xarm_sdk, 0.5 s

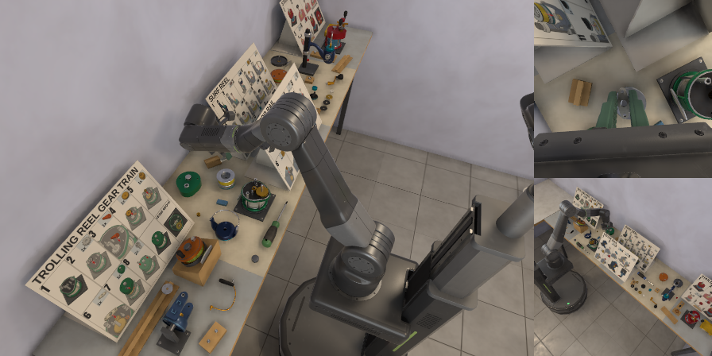R 603 -199 934, -14 -31 -94, -92 39 1, 16. Base. Camera 150 523 1822, 24 -59 -77, -92 -38 0
arm.set_servo_cartesian([602.9, -199.1, 933.9, 179.7, -20.1, -112.8])
arm.set_gripper_position(121)
base.move(0.0, 0.0, 0.0)

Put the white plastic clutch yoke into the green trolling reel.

arm.set_servo_cartesian([492.4, -147.6, 965.2, 179.8, -19.5, -95.5])
arm.set_gripper_position(0)
base.move(0.1, 0.1, 0.0)
